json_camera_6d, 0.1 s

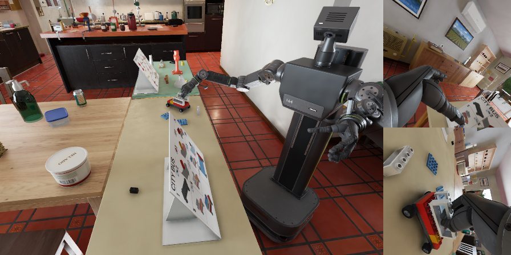R -58 -220 1382, -52 54 66, -51 42 -75, 0, tips 12 34 104, 20 44 105, 5 42 105, -9 36 47, -18 35 42. L 359 36 539, -97 22 10, -4 -55 83, 81, tips 13 10 103, 18 -89 104, 3 -89 105, -11 -90 102, -24 -88 86. Base. Camera 1425, -1 -83 -55
{"right": {"position": [-0.058, -0.220, 1.382], "rotation": [0.682, 0.728, -0.064, -0.515, 0.417, -0.749], "gripper": 0.000, "thumb": [0.012, 0.034, 0.104], "index": [0.020, 0.044, 0.105], "middle": [0.005, 0.042, 0.105], "ring": [-0.009, 0.036, 0.047], "little": [-0.018, 0.035, 0.042]}, "left": {"position": [0.359, 0.036, 0.539], "rotation": [-0.236, -0.802, -0.548, -0.045, -0.554, 0.831], "gripper": 0.081, "thumb": [0.013, 0.010, 0.103], "index": [0.018, -0.089, 0.104], "middle": [0.003, -0.089, 0.105], "ring": [-0.011, -0.090, 0.102], "little": [-0.024, -0.088, 0.086]}, "base": [0.000, 0.000, 0.000]}

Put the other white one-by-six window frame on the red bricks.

{"right": {"position": [-0.058, -0.218, 1.384], "rotation": [0.682, 0.728, -0.064, -0.515, 0.417, -0.749], "gripper": 0.000, "thumb": [0.013, 0.060, 0.090], "index": [0.018, 0.036, 0.102], "middle": [0.003, 0.024, 0.093], "ring": [-0.009, 0.036, 0.047], "little": [-0.018, 0.035, 0.042]}, "left": {"position": [0.360, 0.036, 0.539], "rotation": [-0.236, -0.802, -0.548, -0.045, -0.555, 0.831], "gripper": 0.081, "thumb": [0.013, 0.010, 0.103], "index": [0.018, -0.089, 0.104], "middle": [0.003, -0.089, 0.105], "ring": [-0.011, -0.090, 0.102], "little": [-0.024, -0.088, 0.086]}, "base": [0.000, 0.000, 0.000]}
